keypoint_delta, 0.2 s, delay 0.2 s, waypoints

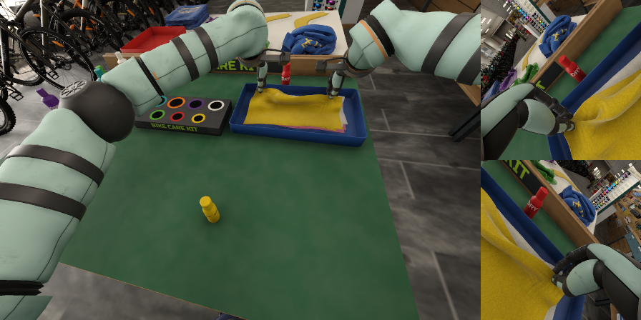R 221 310 437, -1 100 0, 22 0 98, 0, tips 15 42 101, 20 54 105, 3 51 104. L 33 301 493, 0 100 0, -22 0 -98, 0, tips 14 -33 106, 20 -41 105, 6 -41 107. Base. Camera 358, -7 79 61, 100 9 0

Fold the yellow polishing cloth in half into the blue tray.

R500496497499499499499499499t501518489i498483493m500491496 L499497496500499501500499501t501477490i496514493m498509495 B500500500
